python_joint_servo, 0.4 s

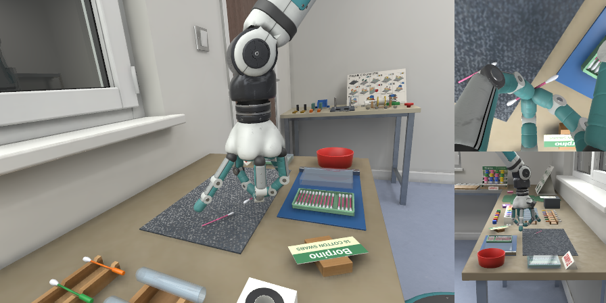R joints -37 36 103 -6 40 -121, 504 309 44, 6 -5 -100, -95 29 -7, 0, tips 0 -6 134, 111 -36 131, 7 6 134, -6 6 134, -109 -35 133. Torso joints 588. Base. Camera 300 669 246, 57 -78 -25, -82 -57 -11
arm.servo_j([-0.640, 0.629, 1.796, -0.113, 0.698, -2.116])
arm.gripper.move(0.000)
arm.move_thumb(0.000, -0.006, 0.134)
arm.move_index(0.111, -0.036, 0.131)
arm.move_middle(0.007, 0.006, 0.134)
arm.move_ring(-0.006, 0.006, 0.134)
arm.move_little(-0.109, -0.035, 0.133)
torso.move(0.588)
base.move(0.000, 0.000, 0.000)

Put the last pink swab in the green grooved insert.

arm.servo_j([-0.590, 0.483, 2.079, -0.016, 0.695, -2.539])
arm.move_thumb(0.000, -0.005, 0.132)
arm.move_middle(0.003, 0.004, 0.132)
arm.move_ring(-0.003, 0.004, 0.132)
arm.move_little(-0.111, -0.036, 0.131)
